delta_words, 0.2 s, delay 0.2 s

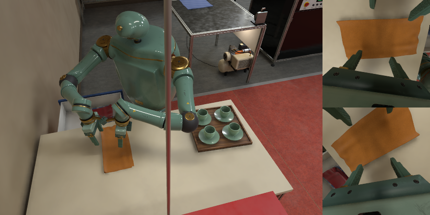R -336 888 727, 15 99 0, -5 1 -100, 79. L -218 888 712, -15 99 1, 2 0 100, 79. Base. Camera 1774, -2 69 72, 100 2 0

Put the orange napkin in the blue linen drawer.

R right 13 down 7 near 13 ccw 13 tipright 1 open 5 L left 2 down 7 away 15 ccw 13 tipleft 2 open 5 B500500500
